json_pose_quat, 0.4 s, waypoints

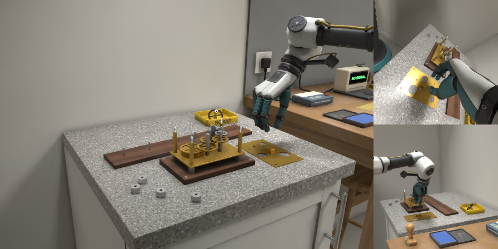R 397 -510 950, 2 0 -100, 53 85 1, 25, tips 15 27 125, 24 67 125, 7 67 125, -10 40 66, -22 39 59. Base. Camera 200 306 1227, 45 -83 -32, -88 -48 0
{"arm": {"position": [0.397, -0.510, 0.950], "rotation": [0.007, 0.276, 0.961, 0.004], "gripper": 0.025, "thumb": [0.015, 0.027, 0.125], "index": [0.024, 0.067, 0.125], "middle": [0.007, 0.067, 0.125], "ring": [-0.010, 0.040, 0.066], "little": [-0.022, 0.039, 0.059]}, "base": [0.000, 0.000, 0.000]}

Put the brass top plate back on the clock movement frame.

{"arm": {"position": [0.391, -0.511, 0.902], "rotation": [0.000, 0.274, 0.962, 0.001], "ring": [-0.010, 0.041, 0.065]}}
